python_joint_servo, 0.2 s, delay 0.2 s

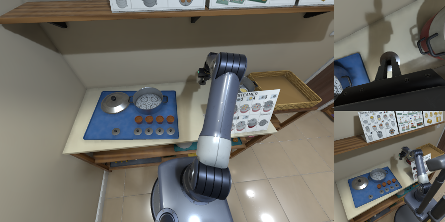R joints 18 61 50 4 52 -13, 702 -194 975, 29 -3 -96, -12 -99 0, 14. Torso joints 577. Base. Head -6 54. Camera 14 145 1593, 58 -6 -81, -10 -99 0
arm.servo_j([0.313, 1.057, 0.880, 0.074, 0.913, -0.229])
arm.gripper.move(0.014)
torso.move(0.577)
base.move(0.000, 0.000, 0.000)
head.move(-0.101, 0.949)

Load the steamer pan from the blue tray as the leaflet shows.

arm.servo_j([0.412, 1.215, 0.535, 0.061, 1.093, -0.206])
arm.gripper.move(0.000)
head.move(-0.100, 0.949)
